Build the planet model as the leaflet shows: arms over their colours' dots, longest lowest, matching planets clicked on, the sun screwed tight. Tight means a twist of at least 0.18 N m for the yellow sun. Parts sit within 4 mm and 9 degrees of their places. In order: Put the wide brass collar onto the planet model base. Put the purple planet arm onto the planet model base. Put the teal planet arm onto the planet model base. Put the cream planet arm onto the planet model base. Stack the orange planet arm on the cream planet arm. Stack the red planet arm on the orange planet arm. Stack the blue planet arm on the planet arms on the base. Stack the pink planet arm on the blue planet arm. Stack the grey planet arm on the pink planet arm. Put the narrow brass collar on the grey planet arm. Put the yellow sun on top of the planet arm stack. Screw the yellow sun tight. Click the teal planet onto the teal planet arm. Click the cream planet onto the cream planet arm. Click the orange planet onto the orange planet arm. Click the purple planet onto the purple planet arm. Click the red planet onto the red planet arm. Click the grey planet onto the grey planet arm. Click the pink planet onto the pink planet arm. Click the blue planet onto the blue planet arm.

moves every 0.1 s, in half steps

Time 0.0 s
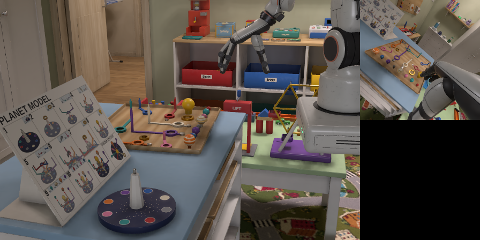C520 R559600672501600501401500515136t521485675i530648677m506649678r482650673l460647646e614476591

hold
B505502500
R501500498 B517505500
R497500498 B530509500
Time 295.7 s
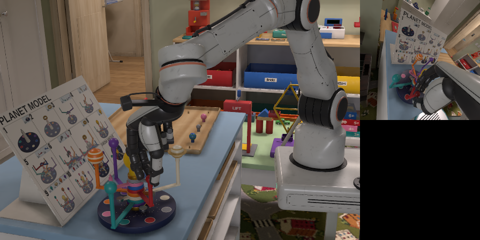C520 R480614481502600496448505585025t522543676i534589677m509589677r486558586l469557577e569531533

R502492501r500500505l500500504
R502478501r500500503l501500502
R502460501r500500503l501500502
R501442503l501500502
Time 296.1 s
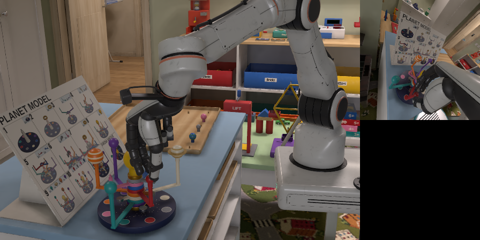C520 R480611481502600496448505585024t522544677i534589678m509590678r486558592l469556582e569531533

R503430514r500499502l500500502
R508424535l500499502
R514446561498502499500
R519484588498504499500
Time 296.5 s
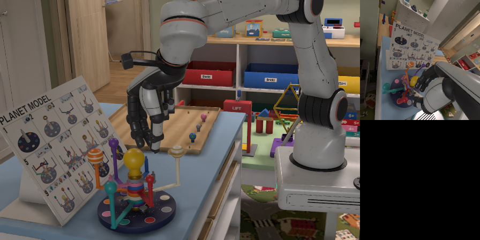C520 R481595488502600495449505586024t522544677i534589678m509590677r486557594l469555584e573527539

R522514602499504497500
R522522605499504497500
R522524605498504499500
R523524608498504499500
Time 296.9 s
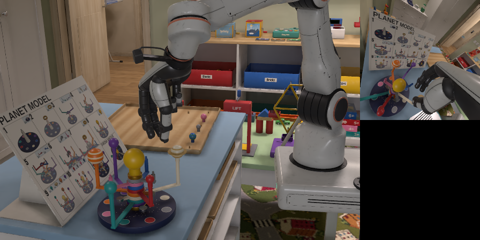C520 R486600510503600493451508587024t522544677i534589678m509590677r486557594l469555585e583520554

R522522605
R522522605501504498500
R523522604
R522524605500504500500
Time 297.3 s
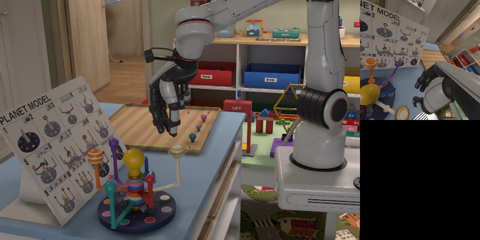C520 R491606533504600491453510588024t522544677i534589678m509590677r486557594l469555585e594517565

R522524605500504500500
R523524608501504498500
R521522604501504498500
R521524607500504500500
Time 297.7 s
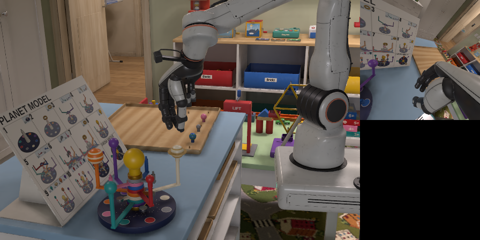C520 R496611556505599489455512589024t522544677i534589678m509590678r486557594l469555585e604516571

R522524605500504500500
R522522605500506500500
R521522604
R521524604503504499500
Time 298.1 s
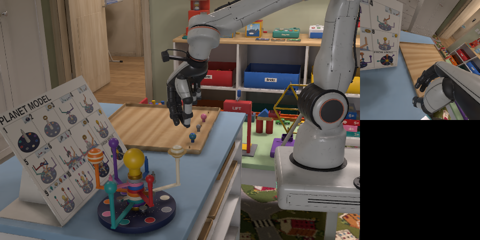C520 R500617579505599487458514589024t522544677i534589678m509590678r486557594l469555585e613517571

R521524604503504499500
R522524605502504501500
R521524604502504501500
R521522604503504499500
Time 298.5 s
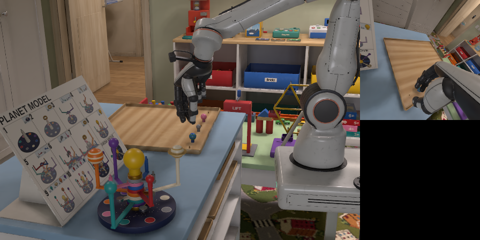C520 R505623601505599485460516590024t522544677i534589678m509590678r486557594l469555585e614517568

R521524604501504498500
R522524605
R521524604503504499500
R518522600503506499500
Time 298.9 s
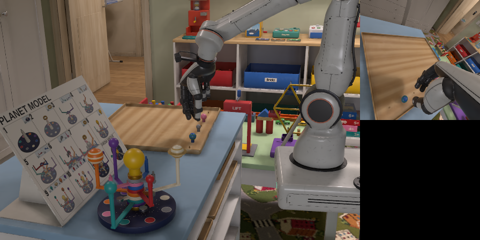C520 R510628624506598483462518591024t522544677i534589678m509590678r486557594l469555585e608516567

R518520587
R516516569
R509510543504502501500
R504502519
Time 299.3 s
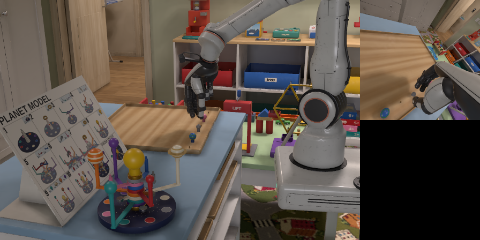C520 R514632639506598483464518592024t522544677i534589678m509590678r486557594l469555585e602516570

hold
hold
R498500499500500500500
hold
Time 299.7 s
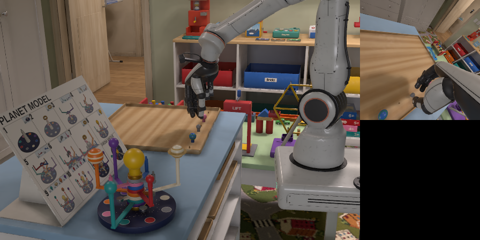C520 R513632639506598484464517592024t522544677i534589678m509590678r486557594l469555585e602516570

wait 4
R498500499
hold
hold
hold
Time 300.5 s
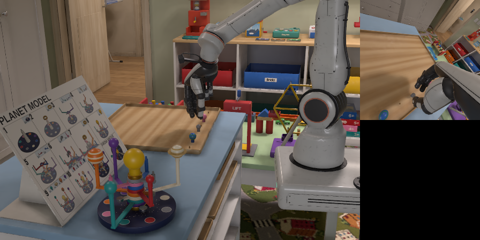C520 R513632639506598484464517592024t522544677i534589678m509590678r486557594l469555585e602516570

R503524499
R503546499
R503550499
R503540499
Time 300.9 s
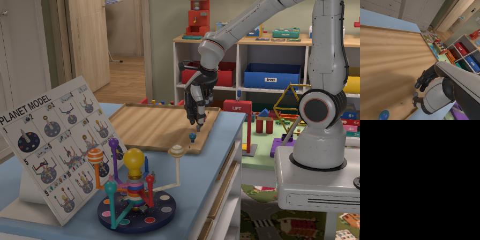C520 R513640639506598483464518592024t522544677i534589678m509590678r486557594l469555585e598516573

R501522498
hold
R500498500
hold
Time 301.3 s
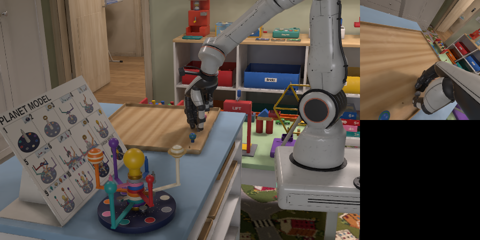C520 R513643639506598484464518592024t522544677i534589678m509590678r486557594l469555585e597516574

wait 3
Rt500505500i500495500m500496500
hold
Rt500505500i500495500m500496500
Rt500504500i500495500m500496500
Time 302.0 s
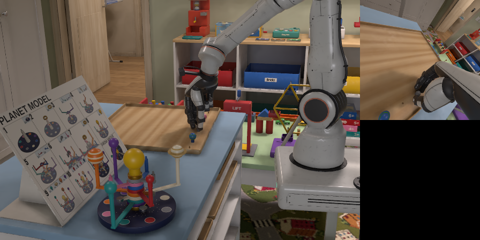C520 R513643639506598484464518592015t522549677i534584678m509586678r486557594l469555585e597516574

Rt500504500i500495500m500496500
Rt500499500i500495500m500495500
Ri500495500m499500500
Ri500494500
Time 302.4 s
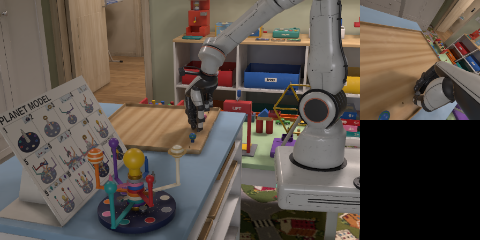C520 R513643639506598484464518592011t522548677i534579678m509582678r486557594l469555585e597516574

Rt500503500i500499500m500499500
Rt500509498i499498499m500496499r500501498l501500499
Rt501512497i499498498m500495498r500500496l501501496
Rt501509497r500500496
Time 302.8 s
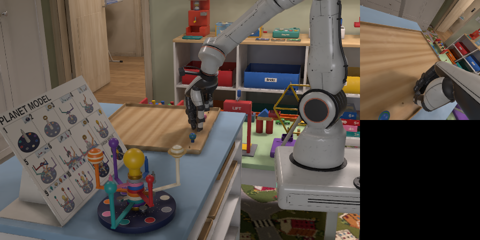C520 R513643639506598484464518592009t521549677i534577678m509582678r486557593l470555584e597516574

R502492501t501509497i499496498r500500496l501501496
R502480501t501510497i499495498m500495498r500500496l501501496
R499466497r500500496
R498454489500502500500r500501496l500501497
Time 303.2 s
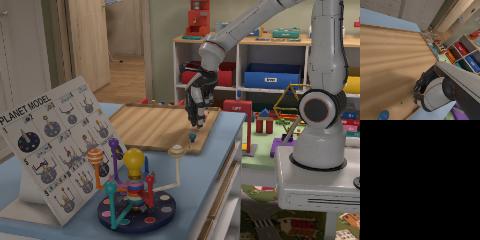C520 R513640639506598484464517592008t522550676i534577678m509582678r486557587l470557578e599516572

R493454468500506500500t501511497m499494498r500501496l500501497
R485464437500512500500r499501496l500501497
R482474413498514499500t501513496i498494498m500493497r499501496l500501497
R480476402498516499500t501514496i498493498
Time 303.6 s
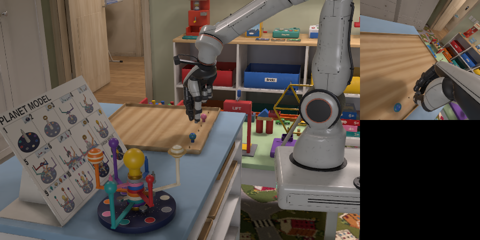C520 R510630627504599484472516594007t522551676i534577678m509581678r486558582l470559574e606516568

R480476399498516499500r500502498l500501498
R478476395497518498500m499492497
R477476396497518498500r500502499
R477476396497516498500
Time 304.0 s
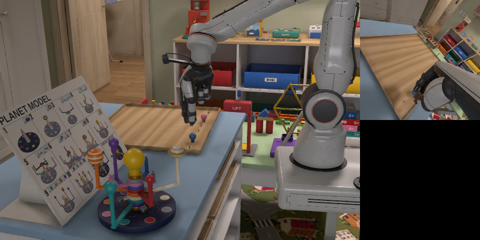C520 R506626608502599485483515597007t522551676i534577678m509581678r486560580l469560572e608516569

R478476395494516498500
R478478398494516498500
R478476398497518498500
R478476398497518498500
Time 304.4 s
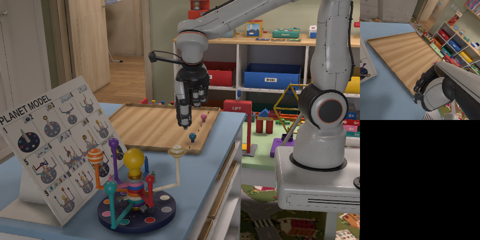C520 R500619582499599485498515599007t522551676i533577678m508581678r486560580l469560572e603516570

R479476400494516498500
R479476400494516498500
R478476398496516499500
R478476398497516498500
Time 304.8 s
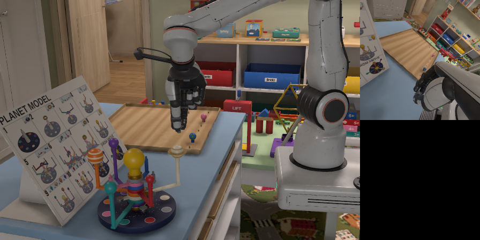C520 R495614560497599484511516598007t522551676i533577678m508581678r486560580l469560572e593517567

R477476399497518498500
R477476399496518499500
R478476398496516499500
R480476399496516499500
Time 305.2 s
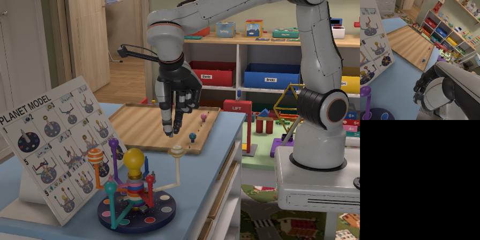C520 R490608538495599484525516596007t522551676i533577678m508581678r486560580l469560572e581519559

R479476400497518501500
R478476398497518501500
R477476399497516501500
R479476400496516499500
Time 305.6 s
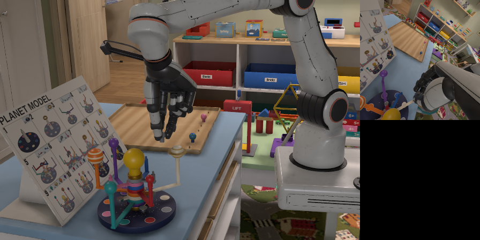C520 R485602516493599486537516591007t522551676i533577678m508581678r486560580l469560572e568526548

R481492407496516499500
R482520417497514501500
R486542439497510501500
R492548473
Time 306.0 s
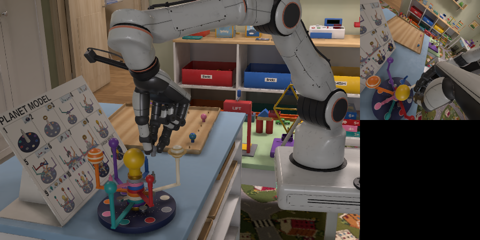C520 R481605498492599486547516587007t522551676i533577678m508581678r486560580l469560572e558535537

R499536494
R502516501
hold
hold
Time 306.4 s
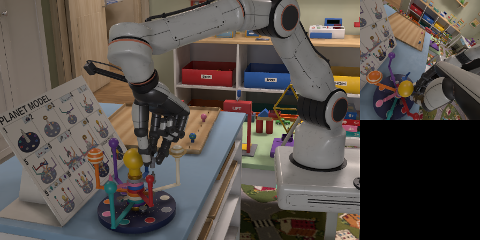C520 R480610497492598485547517586007t522551676i533577678m508581678r486560580l469560572e558536537

hold
hold
R502498504
hold
hold
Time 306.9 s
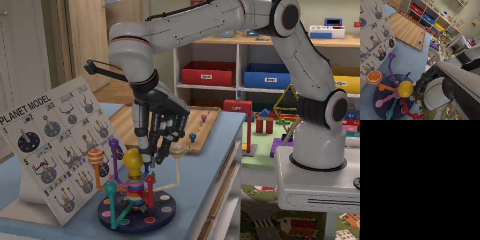C520 R481610497492598485547518586007t522551676i533577678m508581678r486560580l469560572e558536537

hold
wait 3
R503506502
R503512502t500513496i499494498m500492496r499501499
R502512504
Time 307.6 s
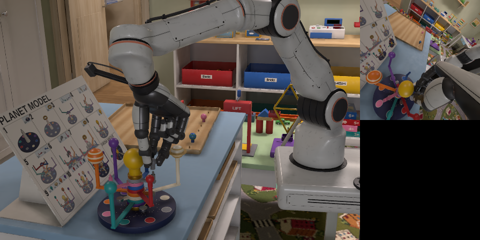C520 R481612498492598485547518586007t522551676i534577678m508581678r486560580l469560572e558536537

R502510501
R502508501t500509498i499497499m500494497
R502508501
Rt500509497
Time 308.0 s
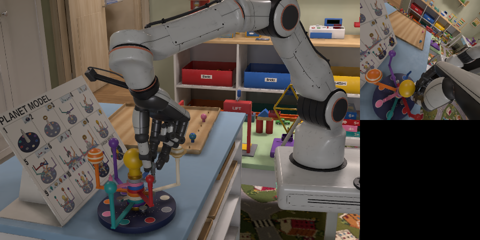C520 R481614498492598485547518586007t521550677i534576678m509581678r485561579l469560572e558536537

Rt500510497
R503498502
hold
R502500501
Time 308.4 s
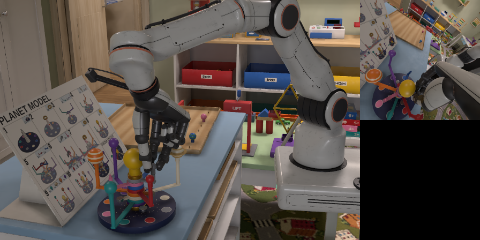C520 R481615498491598485547518586007t521550677i534576678m509581678r485561579l469560572e558536537

R502506501
R502512501
R503516502t500511497
R503520502t500513496i499496498m499494497
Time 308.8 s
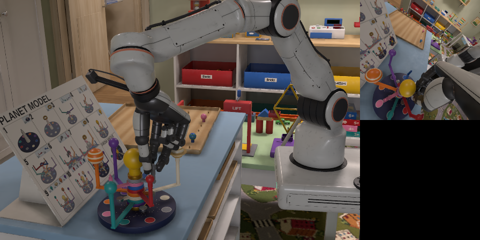C520 R481616498491598484547518586007t521550677i534576678m509580677r485561579l469560572e558536537

R502520501t501514495m499494497
R502516501t501516495i499495498m500495499
R502504501
R502494501
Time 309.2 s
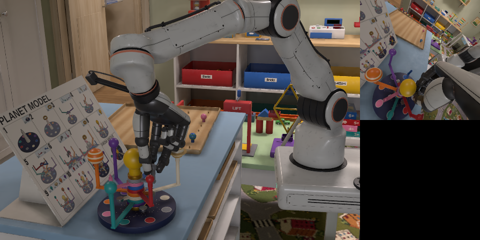C520 R481616497491598484547518586006t522550676i534575677m509580677r485561579l469560572e558536537

R501490503
R502486504i498495498m499493497
R502486504t501513496i498495498
Rt501514496
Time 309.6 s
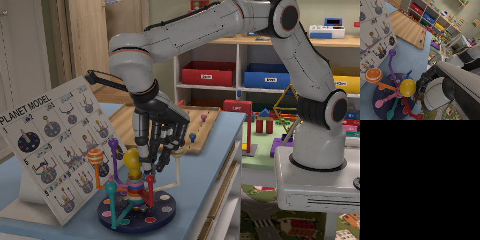C520 R480616498492598485547517586007t522551676i534576678m508581678r485561579l469560572e557536537

Ri498494498
Ri498493498m500492497
Rt500512497i499494498m500493497
Rt500505499i500497499m500497499
Rt500499500i500500499m500500499
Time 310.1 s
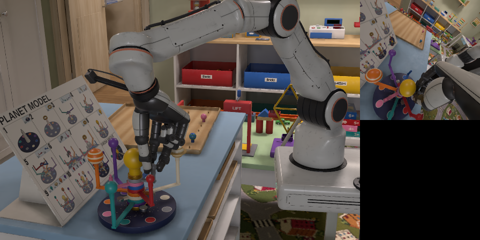C520 R481615498492598485547518586007t522551677i534577678m508582679r485561579l469560572e558536537

Ri500501499m500501499
Rt500498500i500502500m500501499
Rt500497500i500503501m500501500
Rt500495500i500506501m500504500r500500501l500500501
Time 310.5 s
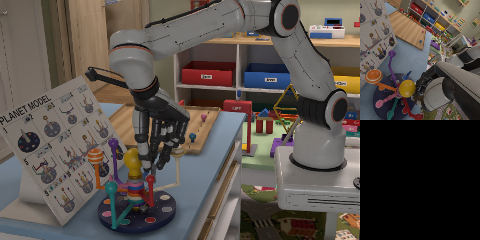C520 R481614498491598484547518586011t522549677i534579678m508584678r485561579l469560572e558536537

Rt500491500i500513500m500511500r500499502l500499502
Rt500493500m500509500r500497509l501497507
Ri500508500m501504500r500498506l502495507
Rr501496506l501498507
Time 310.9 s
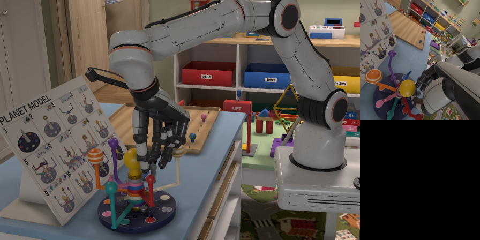C520 R481614498491598485547518586031t521541677i534592678m509593678r486558587l470555579e558536537

Rr500498505
R502496501l500501504
R502488501
R502474501r500501502l501500502
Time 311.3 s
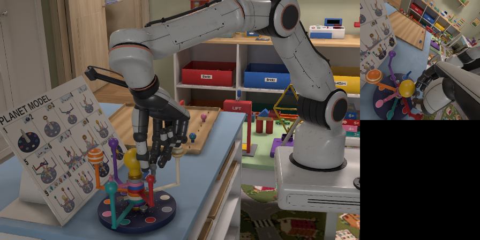C520 R480613498492598485547518586031t521540677i534592678m509593678r486556592l469556584e558536537

R503456502r500501502
R504442505r500501502
R508448530501498498500
R515462563503494499500
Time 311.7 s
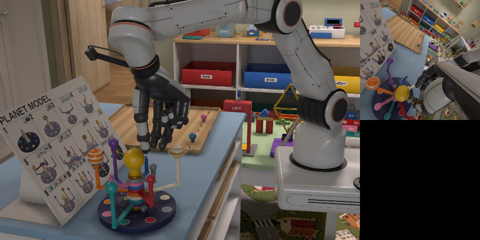C520 R482602502492599485546517587031t521540677i534592678m509592678r486557594l470556584e559534539

R521484590503492499500
R524502599504492498500
R523514604504492498500
R525514605504492498500
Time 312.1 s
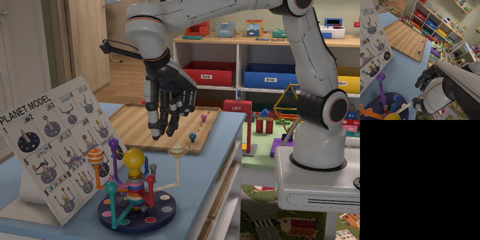C520 R486603521493599485541516590031t521540677i534592678m509592678r486557594l470556584e570525550

R525512605506492499500
R524512606507492497500
R525514605507490497500
R525514602506492499500
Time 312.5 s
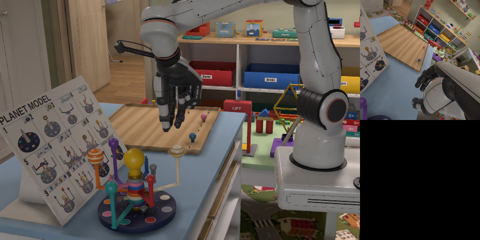C520 R492607546495599487533514593031t521540677i534592678m509592678r486557594l470556584e580520560

R525514605506492499500
R525514605506492499500
R525514605506492499500
R523514604506492499500
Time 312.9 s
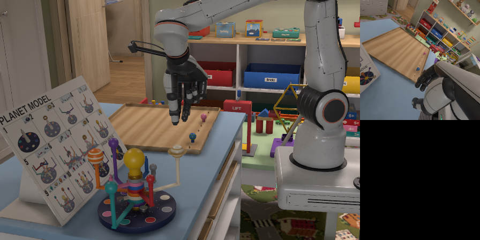C520 R497610568497599489527512595031t521540677i534592678m509592678r486557594l470556584e590517567

R525514605508490498500
R523514604508492498500
R525514605506492499500
R525514605506492499500
